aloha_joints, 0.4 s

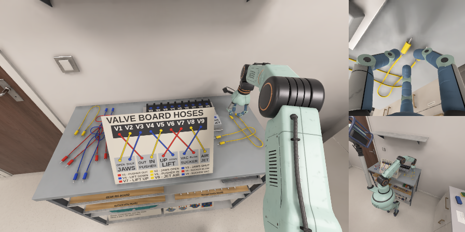R joints 18 50 59 3 62 55, 607 -200 911, 1 0 -100, 27 -96 1, 28, tips 0 -22 147, 19 11 147, -19 11 146. Torso joints 275. Base. Camera 51 202 1524, 67 -7 -73, -10 -99 0
[0.311, 0.879, 1.037, 0.047, 1.086, 0.967, 0.20, 0.000, -0.022, 0.147, 0.019, 0.011, 0.147, -0.019, 0.011, 0.146, 0.275, 0.000, 0.000, 0.000]

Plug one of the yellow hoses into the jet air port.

[0.311, 0.937, 1.021, 0.058, 1.046, 0.947, 0.15, 0.000, -0.018, 0.145, 0.014, 0.007, 0.144, -0.014, 0.008, 0.144, 0.275, 0.000, 0.000, 0.000]
